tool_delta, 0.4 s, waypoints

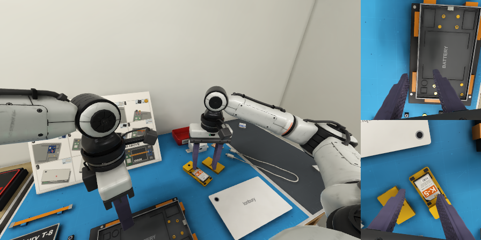R 88 385 388, -4 100 2, -100 -4 -4, 61. L -135 353 202, 0 100 0, 55 0 -84, 47. Base. Camera 429, 0 45 89, 100 0 0

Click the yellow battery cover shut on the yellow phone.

R492491498496497568500 L500500500 B500500500
